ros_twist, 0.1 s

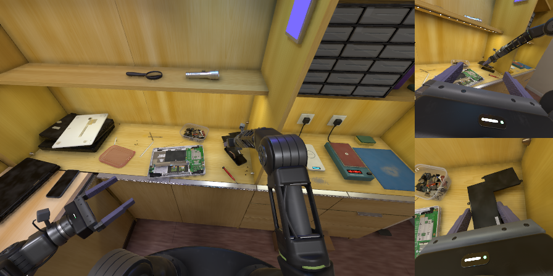R 740 -86 68, 60 17 -78, 25 -97 -3, 72. L 290 327 266, 79 -60 -7, -61 -79 -2, 110. Camera 53 8 779, 71 6 -70, 8 -100 0

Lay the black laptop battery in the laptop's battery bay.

right_twist: {linear: {x: -0.058, y: 0.189, z: 0.072}, angular: {x: 0.00, y: -0.03, z: 0.52}}
right_gripper: {position: 0.060}
left_twist: {linear: {x: -0.005, y: 0.002, z: 0.001}, angular: {x: 0.00, y: 0.00, z: 0.00}}
left_gripper: {position: 0.110}
